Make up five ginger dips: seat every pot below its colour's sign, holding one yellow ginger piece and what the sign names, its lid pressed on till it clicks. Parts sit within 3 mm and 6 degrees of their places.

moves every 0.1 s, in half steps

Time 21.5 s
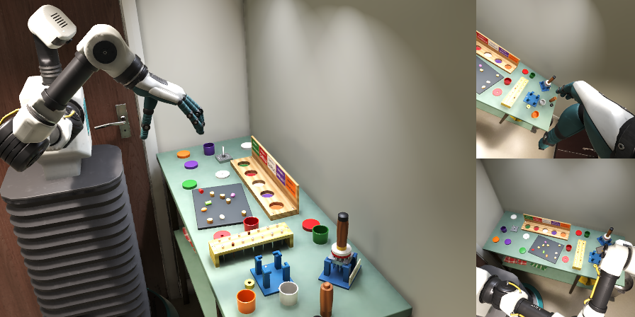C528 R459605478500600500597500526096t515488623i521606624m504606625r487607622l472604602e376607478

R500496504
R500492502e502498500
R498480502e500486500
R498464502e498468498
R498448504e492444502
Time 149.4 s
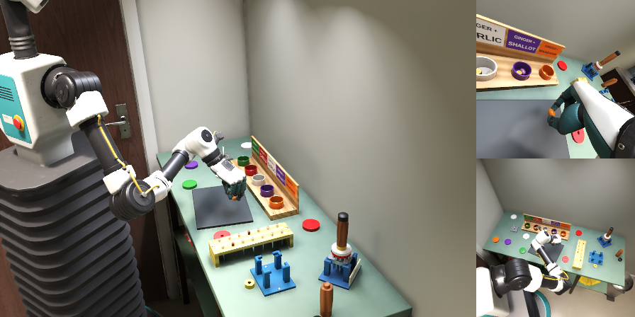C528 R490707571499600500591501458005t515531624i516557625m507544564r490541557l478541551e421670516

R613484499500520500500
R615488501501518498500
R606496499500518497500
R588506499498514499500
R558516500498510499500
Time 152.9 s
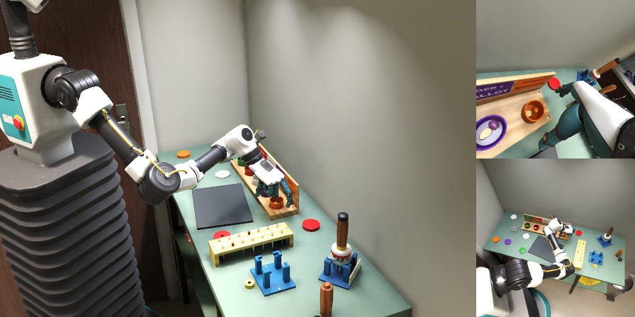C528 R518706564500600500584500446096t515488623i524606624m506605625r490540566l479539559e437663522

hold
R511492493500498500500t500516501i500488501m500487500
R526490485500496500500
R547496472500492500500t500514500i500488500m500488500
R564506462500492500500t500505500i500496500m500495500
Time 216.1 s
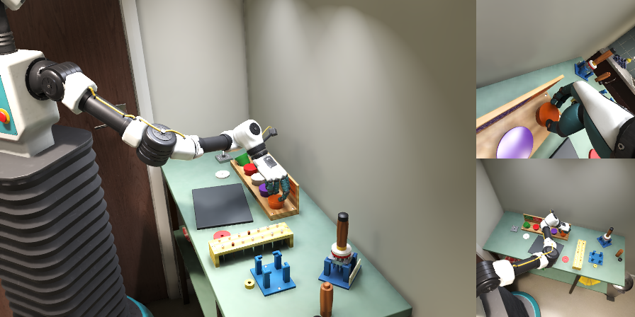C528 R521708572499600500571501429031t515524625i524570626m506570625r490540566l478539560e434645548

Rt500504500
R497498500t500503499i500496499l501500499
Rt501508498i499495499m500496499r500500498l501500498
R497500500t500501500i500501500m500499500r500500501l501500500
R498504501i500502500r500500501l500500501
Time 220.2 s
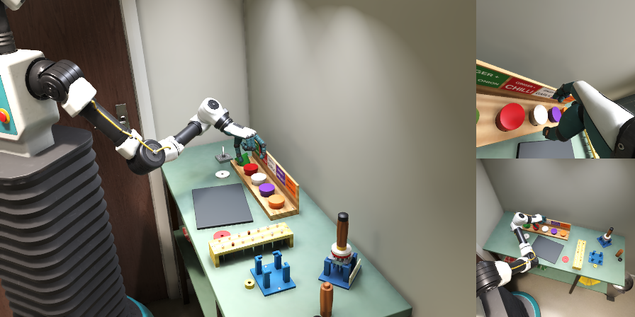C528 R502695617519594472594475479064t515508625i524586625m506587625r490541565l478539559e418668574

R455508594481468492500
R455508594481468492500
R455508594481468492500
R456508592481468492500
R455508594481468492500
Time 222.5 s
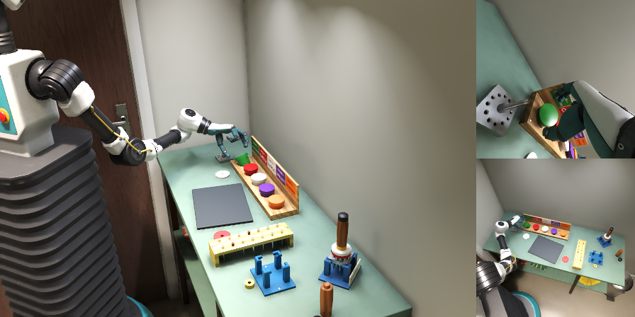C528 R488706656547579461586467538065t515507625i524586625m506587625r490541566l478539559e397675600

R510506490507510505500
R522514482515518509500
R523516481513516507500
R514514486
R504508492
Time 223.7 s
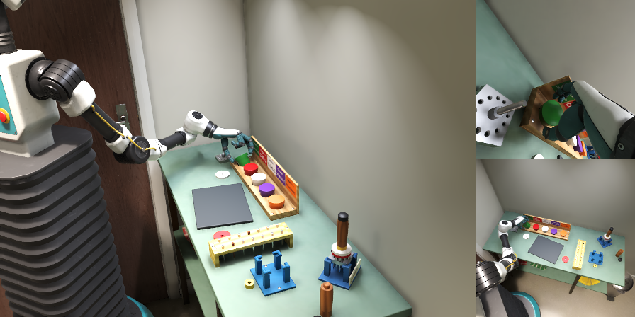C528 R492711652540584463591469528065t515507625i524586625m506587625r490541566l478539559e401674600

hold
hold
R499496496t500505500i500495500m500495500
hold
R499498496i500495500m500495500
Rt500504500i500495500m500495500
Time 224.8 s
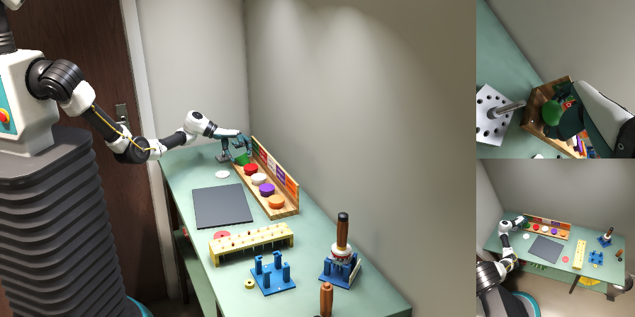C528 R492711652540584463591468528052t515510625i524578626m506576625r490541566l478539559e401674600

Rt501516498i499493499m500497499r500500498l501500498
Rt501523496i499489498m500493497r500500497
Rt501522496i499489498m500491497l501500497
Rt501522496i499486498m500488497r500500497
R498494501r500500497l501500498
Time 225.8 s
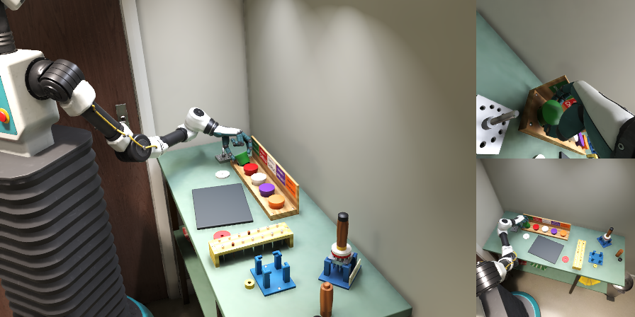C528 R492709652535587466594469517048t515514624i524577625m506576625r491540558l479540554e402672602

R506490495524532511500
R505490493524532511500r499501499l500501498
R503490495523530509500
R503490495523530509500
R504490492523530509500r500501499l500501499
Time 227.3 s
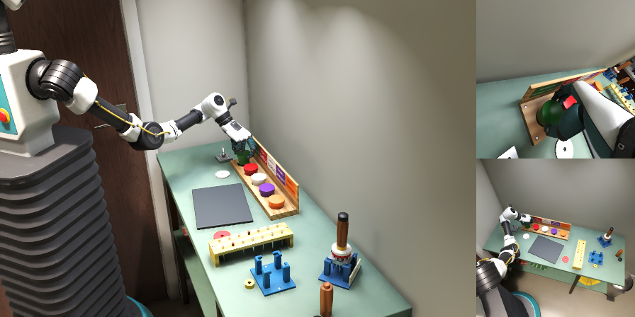C528 R495707650503600504584500446048t515514624i524577625m506576625r490543556l478542550e413664605

R497496500
R497498500
R497500500
R496504498
R496512498
R496518498
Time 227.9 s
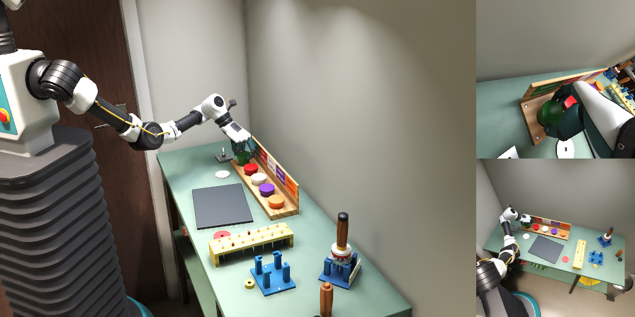C528 R495709650503600504584500446048t515514624i524577625m506576625r490543556l478542550e413664605

R496518498
R497514500
hold
hold
hold
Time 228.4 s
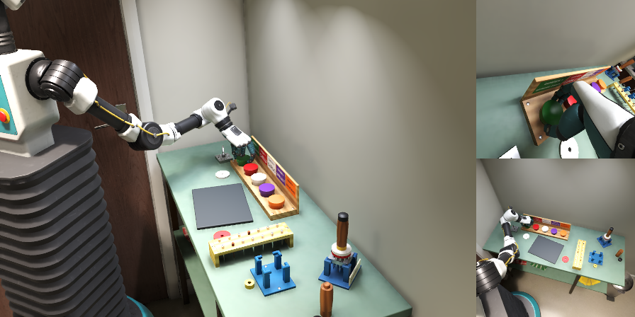C528 R494713649503600504584500446048t515514624i524577625m506576625r490543556l478542550e412664606

R499496498t501521497i499489498m500491498
R499494498t500509499i499495499m500496499
Rt500499500i500501500m500501500
R497490497t500498500i500503500m500503500
R497484497t500496500i500504500m500504500
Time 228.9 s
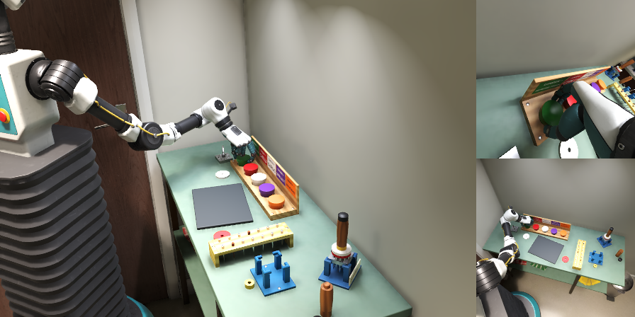C528 R495712649503600504584500446053t515511624i524579625m506578625r490543556l478542550e412664605

R496474498t500491500i500511500m500512500r500498502l500499501
R497464500t500493500i500509500m500510500r500498506l501498505
R496454498t500497500i500505500r500500505l500498504
R486442496r500500503l501499506
R474432490r500500502
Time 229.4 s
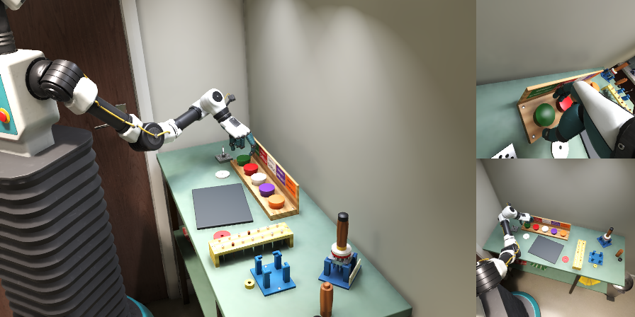C528 R493702649503600504584500446069t515505624i524588625m506589625r490541561l479540556e413664604

R460428486r500500502l501499504
R452430482r500500502l500500502
R449442482r500500502
R455454485r500500502l500500501
R472474492
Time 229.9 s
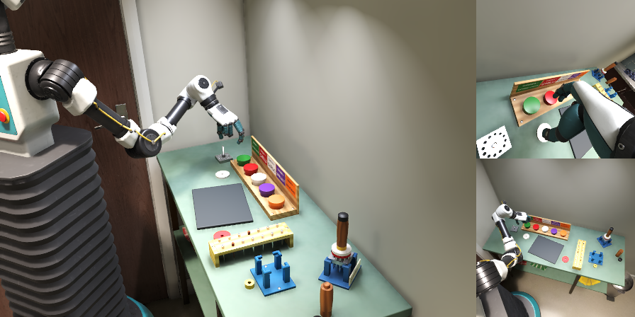C528 R482688645503600504584500446069t515505624i524588625m506589625r490541565l479539560e411668599

R487488497r500499501
Rr500499501
hold
hold
hold
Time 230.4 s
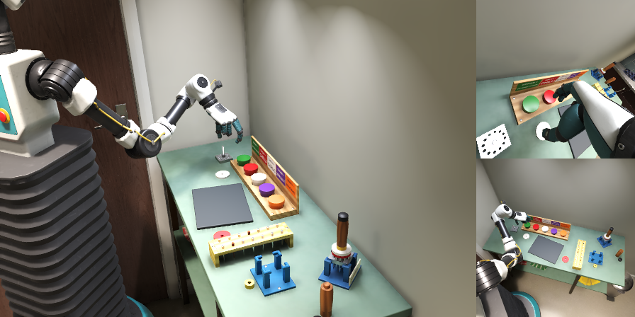C528 R482687645503600504584500446069t515505624i524588625m506589625r490540566l479539560e411668599

hold
hold
hold
hold
hold
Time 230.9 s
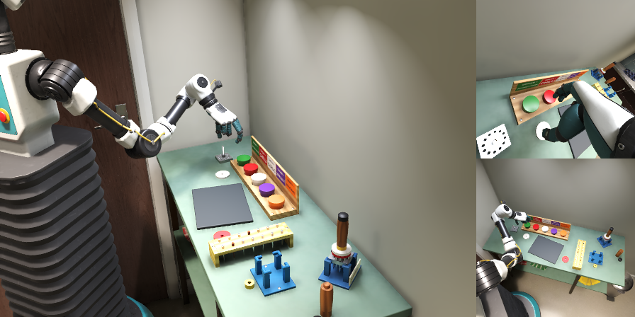C528 R482687645503600504584500446069t515505624i524588625m506589625r490540566l479539560e411668599

done
